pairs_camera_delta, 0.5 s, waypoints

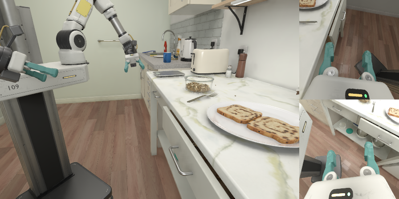R -304 -73 471, 61 25 75, 78 -8 -62, 72. L -78 -161 812, 21 77 -60, -98 19 -9, 72. Camera 392, -1 -94 -35

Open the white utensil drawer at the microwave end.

R: position x=+1 y=+104 z=+38 rotation rx=+0.0 ry=+0.0 rz=-0.1 | L: position x=+1 y=+104 z=+39
